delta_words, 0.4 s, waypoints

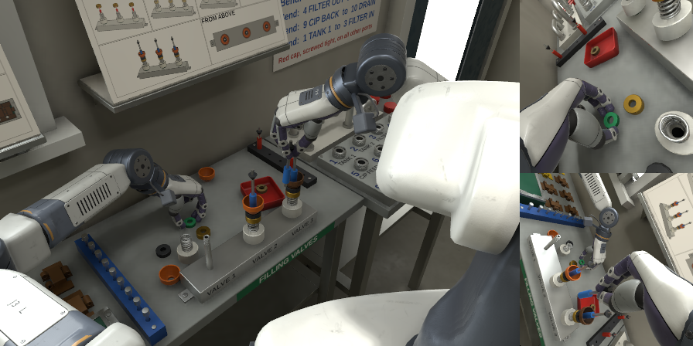R 57 431 627, -7 97 24, -99 -11 12, 0, tips 15 41 124, 24 51 125, 6 53 125, -10 42 60, -21 40 54. L -162 669 696, 0 100 0, -73 0 -68, 23, tips 15 -27 124, 24 -65 125, 7 -65 125, -10 -40 66, -22 -39 59. Base. Camera 1484, 0 61 79, 100 0 0

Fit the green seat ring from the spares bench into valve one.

R away 1t501504499i499498499m500498499r500500499l500500500 L down 1 close 16t501492498i499503500m500504499r500500498l501500498 B500500500
